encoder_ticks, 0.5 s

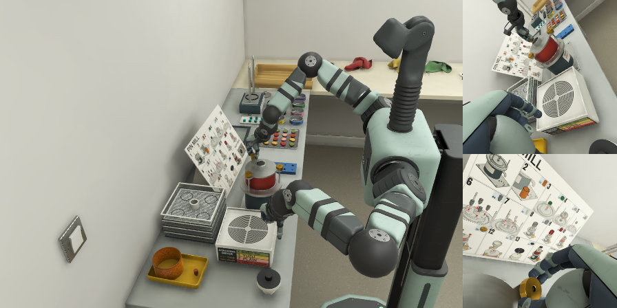R joints 124 24 31 104 61 11 29, 529 -295 214, -1 -1 -100, 66 -75 0, 25, tips 12 20 104, 20 56 106, 5 60 106, -9 37 47. L joints 132 72 56 132 48 -13 -85, 389 198 293, 0 0 -100, -49 87 0, 41, tips 13 -2 104, 12 -76 106, 5 -37 63, -8 -34 56. Torso joints 817. Base. Camera 303 1048 1118, 19 -81 -55, -98 -20 -5
3455,2319,2406,3232,2740,2178,2383,25,12,20,104,20,56,106,5,60,106,-9,37,47,3550,2866,2680,3550,2598,1904,1077,41,13,-2,104,12,-76,106,5,-37,63,-8,-34,56,817,0,0,2048

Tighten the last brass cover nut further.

3594,2448,2357,3441,2592,2293,2080,36,13,15,105,20,63,105,5,63,105,-9,34,54,3550,2867,2680,3549,2598,1904,1076,41,13,-2,104,13,-75,106,5,-37,63,-8,-34,55,817,0,0,2048
